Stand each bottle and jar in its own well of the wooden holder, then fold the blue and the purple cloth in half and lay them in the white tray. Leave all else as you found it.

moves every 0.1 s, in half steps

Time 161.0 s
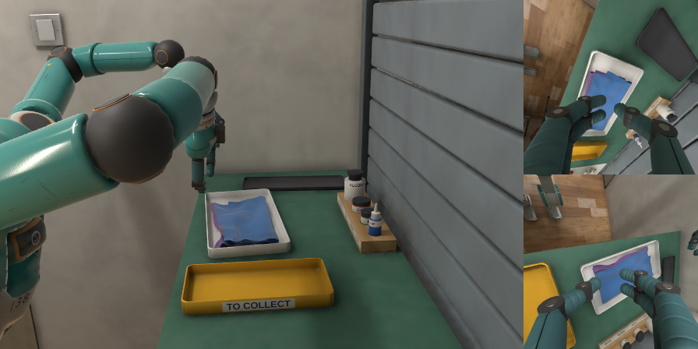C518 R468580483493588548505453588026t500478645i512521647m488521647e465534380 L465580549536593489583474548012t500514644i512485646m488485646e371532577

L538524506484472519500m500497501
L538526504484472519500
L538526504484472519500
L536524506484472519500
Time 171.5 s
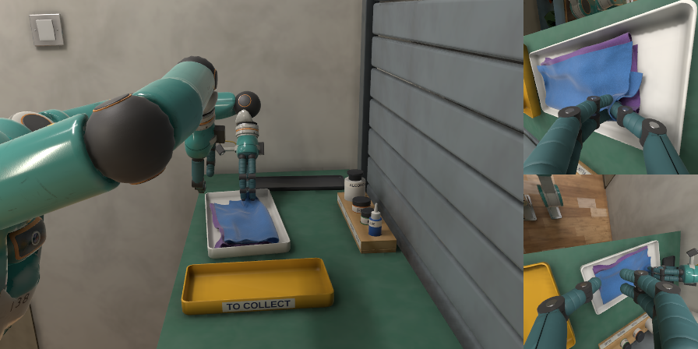C518 R468580483493588548505453588026t500478645i512521647m488521647e465534380 L487611544500587450500550587000t500507646i512495647m488495648e412562575

L515498507
L522498511
L524498511
L524498511
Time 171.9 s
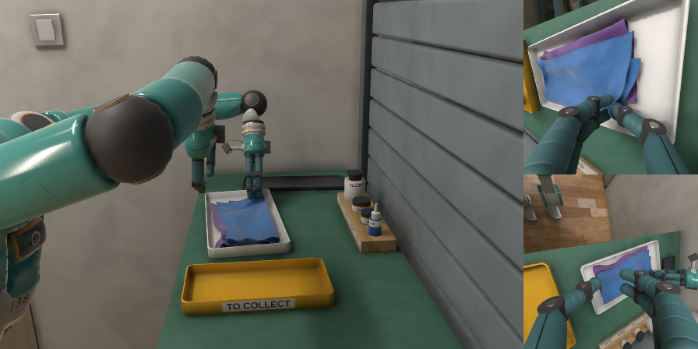C518 R468580483493588548505453588026t500478645i512521647m488521647e465534380 L491611546500587450500550587000t500507646i512495647m488495648e416564573

L522498511
L521498509e523496487
L517498508
hold
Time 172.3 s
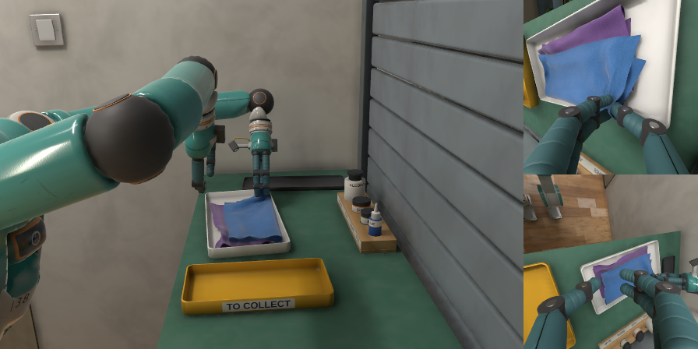C518 R468580483493588548505453588026t500478645i512521647m488521647e465534380 L495610548500587450500550587000t500507646i512495647m488495648e421563570

hold
hold
hold
L498506500t500490495i500507496m500507496
L496510499t500498497i500500498m500500498
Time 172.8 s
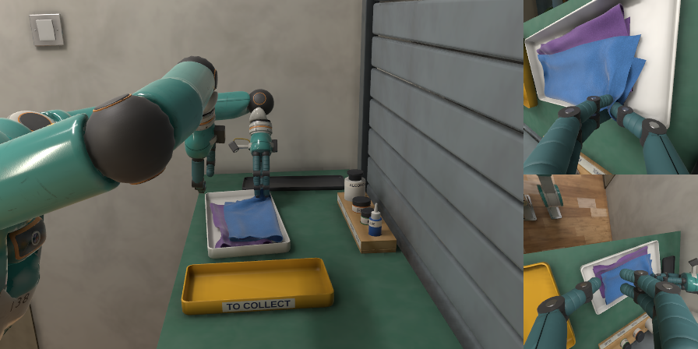C518 R468580483493588548505452588026t500478645i512521647m488521647e465534380 L495611548500587450500550587000t500506646i512495647m488495647e421564570

L494510499t500507499i500492499m500492499
L494508499t500511500i500490500m500490500
Lt500512500i500489500m500489500
L500502502t500507500i500494500m500494500
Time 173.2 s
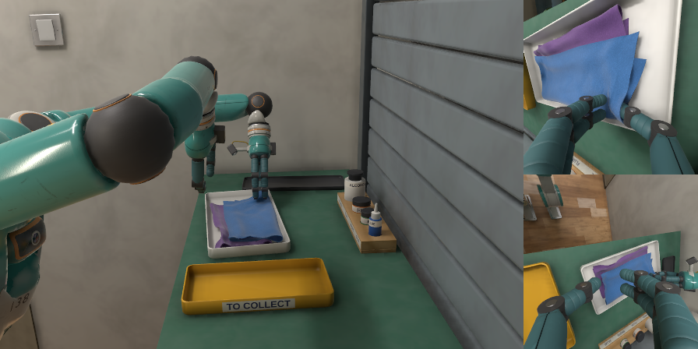C518 R468580483493588548505453588026t500478645i512521647m488521647e465534380 L494612548500587450500550587015t500517645i512485646m488485647e419564570

L497498512t500502500i500497500
L496494520
L495488523
L491484521502500500500t500504500i500495500m500495500
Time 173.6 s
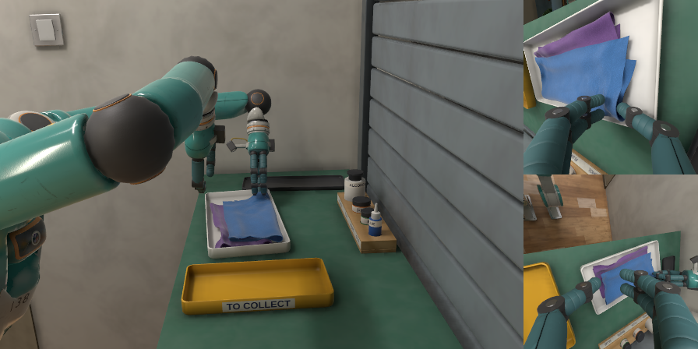C518 R468580483493588548505453588026t500478645i512521647m488521647e465534380 L493611552500587450500550587017t500517645i512484646m488484646e419564571

L484474515508498500500t500512500i500488500m500488500
L474468505514498501500
L459476491516498499500t500508500
L449490479516496499500
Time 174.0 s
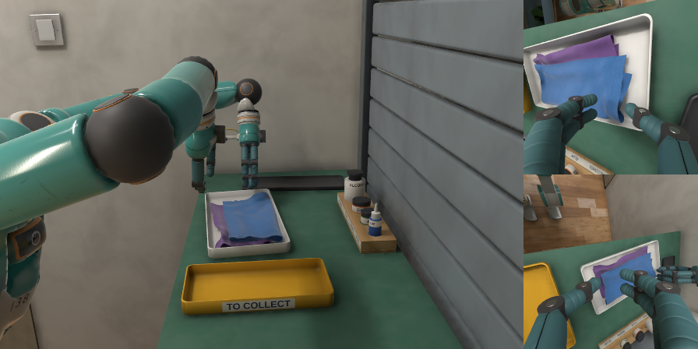C518 R468580483493588548505452588026t500478645i512521647m488521647e465534380 L486606552501591460499540591039t500529646i512473646m488473646e413559574

L452498477514496501500
L463500482510498502500
L480500489506500501500
hold
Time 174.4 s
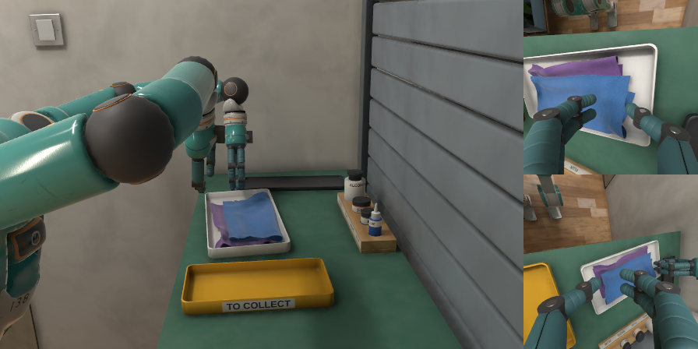C518 R468580483493588548505452588026t500478645i512521647m488521647e465534380 L480606549501594466497534594040t500529646i512472646m488472646e405555577

hold
hold
R502510517t500504500i500496500m500496500 L500506500
R505520534500498498500i500495500m500495500 L498512498
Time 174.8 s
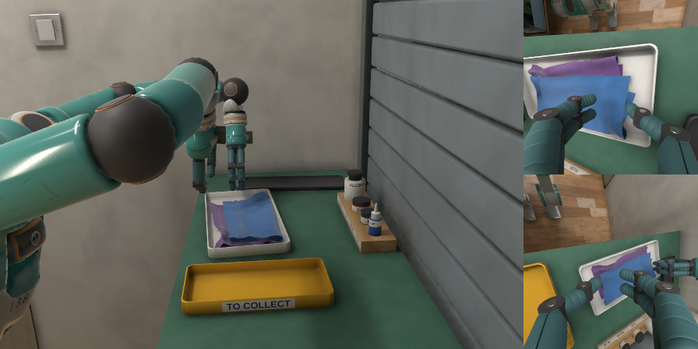C518 R468581485493588548505452588023t500479645i512519647m488519647e465534381 L480606549501594466497534594040t500529646i512472646m488472646e405555577

R507534553t500504500 L498516498
R510540568502496498500t500502499i500498499m500498499 L496514499
R511550580502496498500t500501500i500499500m500499500e502528576 L496512499
R514554587503496497500t500502499i500498499m500498499e496530583 L498512498e498496502
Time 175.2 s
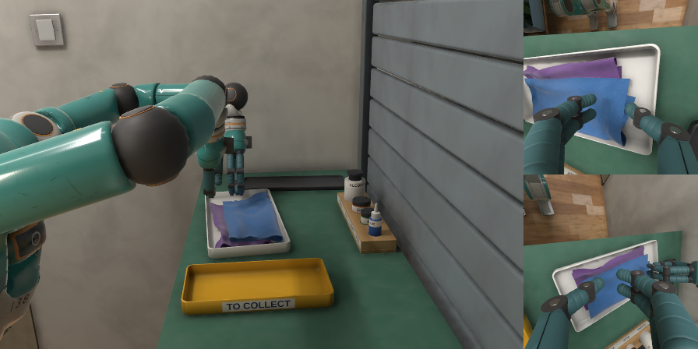C518 R470590500493587548502452588017t500482645i512516646m488516646e466539395 L479609548501594466497534594040t500529646i512472646m488472646e404556578

R513554589503496497500t500505499i500496499m500496499e493536590 L498514498
R512556586503496497500t500508497i500494498m500494498e489538590 L498512498
R511554580501496496500t500506498 L497514497
R509548570503496497500t500497501i500503501m500503501 L498510500
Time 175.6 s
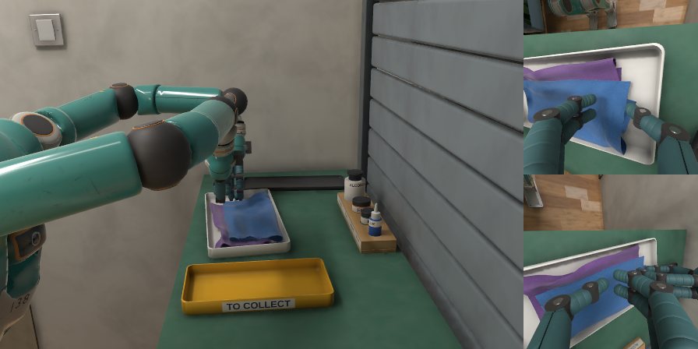C518 R473602518493587549498451587005t500489643i512511645m488511645e463548413 L479612548501594466497534594040t500529646i512472646m488472646e404556578

R508544549t500494503 L498508500
R504546528i500505502 L498510500
R502544511 L500508500
R502538502 L500508500
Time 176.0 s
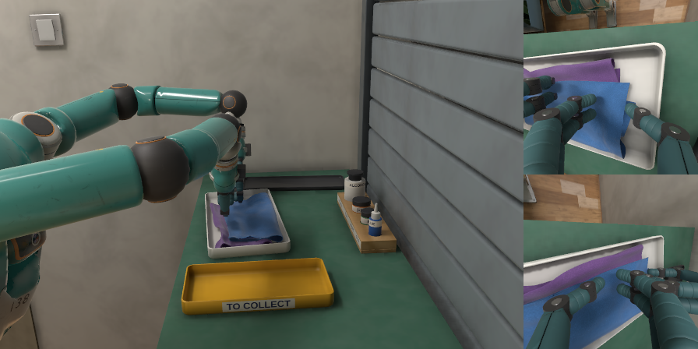C518 R474611523493587550497450587016t500483646i512516646m488516646e461555421 L478614548501594466497534594040t500528645i512472646m488472646e404556578

R500530500500500500500 L500510500
R500520500 L500510500
R502510500 L497510497t500502501
R502504500 L495510497t500503501
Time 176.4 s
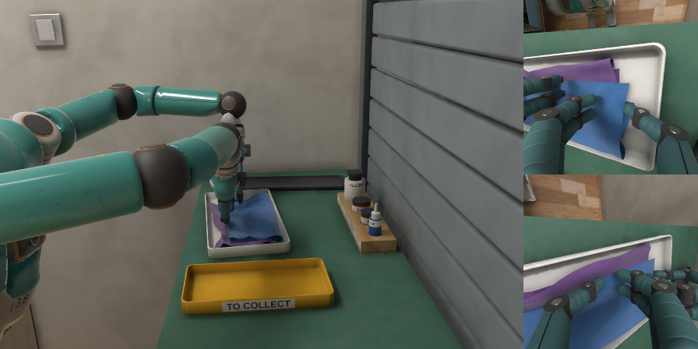C518 R473615523493587550497450587015t500484645i512516647m488516646e461558421 L478614548502594466497534594037t500526645i512472646m488472646e403556578

L489508495t500504501
L485508495t500505501
R500502500 L481508494t500506502
Rt500498500 L481508494
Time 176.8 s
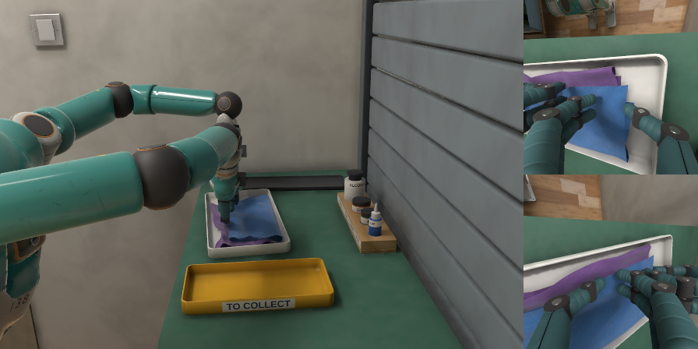C518 R473615523493587550497450587015t500484645i512516647m488516646e461558421 L476614547502594466497534594037t500526644i512472646m488472646e401555579

L481508494t500507502
Rt500497501 L483508494t500507502
L488508497t500508502
Rt500496501
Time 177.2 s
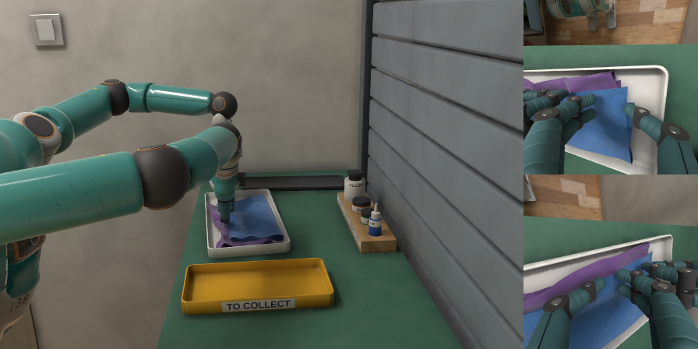C518 R473615523493587550497450587015t500484645i512516647m488516646e461558421 L473614546502594466497534594039t500528645i512472646m488472646e398554579

Rt500496501 L496510499
Lt500508502
R502500500t500496502 L498508502
R502490500 L498498502
R500478500 L498488502
R501468496e501474496 L499474506t500507501
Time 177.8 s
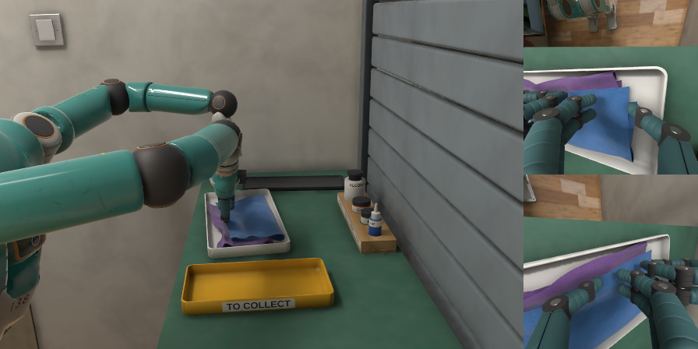C518 R474613523493587550497450587018t500481646i512516647m488516646e461556421 L472613546501594466497534594044t500533647i512472646m488472646e398553579

R500458492t500502499 L498458510t500501499
R496440483 L495440515t500496499
R489428473 L489428524t500494499
R472422461 L470422536
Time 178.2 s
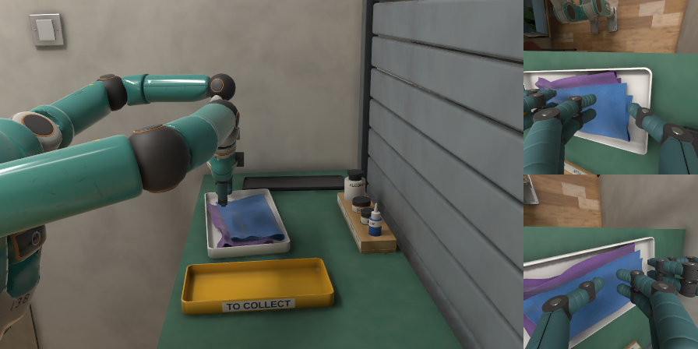C518 R473601519493587550497450587017t500482646i512516647m488516646e462549417 L471601549501594466497534594043t500532646i512472646m488472646e396550579

R451426451t500501500e510442445 L449426546
R439432442e506436436 L434432551
R435438441e503446439 L431438553
R440448446e499456449 L436446548
